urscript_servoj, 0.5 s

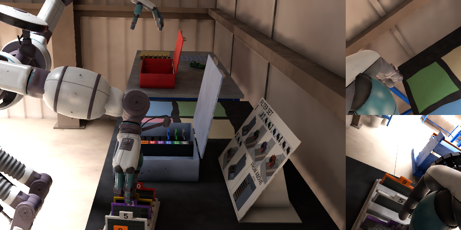R joints -2 115 21 82 -104 89 -68, 673 -785 952, 0 -4 -100, -25 -97 3, 2, tips 22 42 153, 24 74 155, 9 54 93. L joints 21 131 40 103 111 -67 39, 686 307 1282, 0 0 -100, -100 0 0, 119, tips 21 13 152, 30 -130 154, 6 -130 154. Torso joints 306. Base. Camera 745 -1747 1535, 4 94 -34, 100 -3 3
servoj([-0.0272, 2.0094, 0.3681, 1.4336, -1.8209, 1.5454, -1.1896]) # right
rq_move(252) # right
set_thumb([0.022, 0.042, 0.153]) # right
set_index([0.024, 0.074, 0.155]) # right
set_middle([0.009, 0.054, 0.093]) # right
servoj([0.3617, 2.2782, 0.6915, 1.8036, 1.9328, -1.1776, 0.6777]) # left
rq_move(0) # left
set_thumb([0.021, 0.013, 0.152]) # left
set_index([0.030, -0.130, 0.154]) # left
set_middle([0.006, -0.130, 0.154]) # left
set_torso([0.306])
set_base([0.000, 0.000, 0.0000])

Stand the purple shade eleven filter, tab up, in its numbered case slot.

servoj([-0.0474, 2.0104, 0.3659, 1.4328, -1.8207, 1.5271, -1.1775]) # right
rq_move(251) # right
set_middle([0.009, 0.055, 0.092]) # right
set_base([0.000, 0.000, 0.0002])
